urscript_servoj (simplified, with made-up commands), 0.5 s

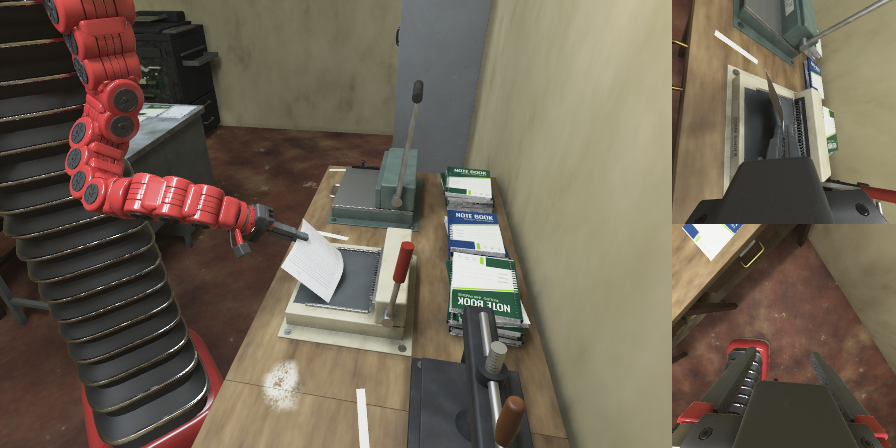R joints 71 34 -33 5 11 -38 -1, 622 -356 1169, 0 0 -100, 0 -100 0, 80. L joints 14 -3 -20 30 -82 -22 121, 425 423 951, 16 81 -56, 43 45 78, 2. Torso joints 829. Camera 1107 73 1495, -70 45 -55, 55 83 -2
right: servoj([1.2435, 0.5877, -0.5773, 0.0825, 0.1923, -0.6573, -0.0197])
right: rq_move(0)
left: servoj([0.2358, -0.0489, -0.3530, 0.5213, -1.4389, -0.3782, 2.1136])
left: rq_move(250)
set_torso([0.829])

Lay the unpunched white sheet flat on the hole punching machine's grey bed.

right: servoj([1.2445, 0.5876, -0.5778, 0.0828, 0.1922, -0.6574, -0.0195])
left: servoj([0.1868, -0.0325, -0.3580, 0.5458, -1.4448, -0.4009, 2.0129])
left: rq_move(255)
